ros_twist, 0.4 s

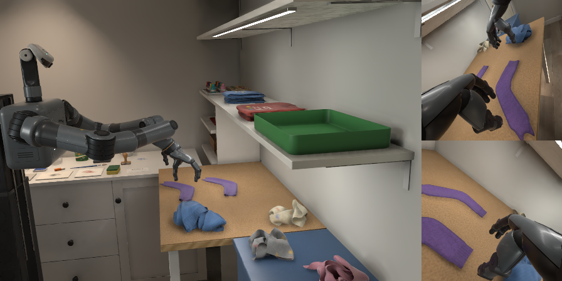R 643 3 944, -1 -1 -100, 100 -5 -1, 70, tips 17 4 123, 28 90 125, 6 90 125, -16 90 121. L 574 254 941, -1 1 -100, -79 62 1, 40, tips 17 -18 124, 26 -74 125, 6 -75 125, -15 -75 121. Base. Camera 645 -1598 1463, 7 97 -22, 100 -8 -4

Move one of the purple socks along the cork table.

right_twist: {linear: {x: 0.023, y: 0.065, z: -0.059}, angular: {x: 0.00, y: 0.00, z: -0.02}}
right_gripper: {position: 0.070}
right_thumb: {thumb_x: 0.000, thumb_y: 0.000, thumb_z: 0.000}
right_index: {index_x: 0.000, index_y: 0.000, index_z: 0.000}
right_middle: {middle_x: 0.000, middle_y: 0.000, middle_z: 0.000}
right_ring: {ring_x: 0.000, ring_y: 0.000, ring_z: 0.000}
left_twist: {linear: {x: 0.025, y: -0.029, z: -0.061}, angular: {x: 0.00, y: -0.01, z: -0.31}}
left_gripper: {position: 0.040}
left_thumb: {thumb_x: 0.000, thumb_y: 0.000, thumb_z: 0.000}
left_index: {index_x: 0.000, index_y: 0.000, index_z: 0.000}
left_middle: {middle_x: 0.000, middle_y: 0.000, middle_z: 0.000}
left_ring: {ring_x: 0.000, ring_y: 0.000, ring_z: 0.000}
cmd_vel: {linear: {x: 0.000, y: 0.000}, angular: {z: 0.000}}
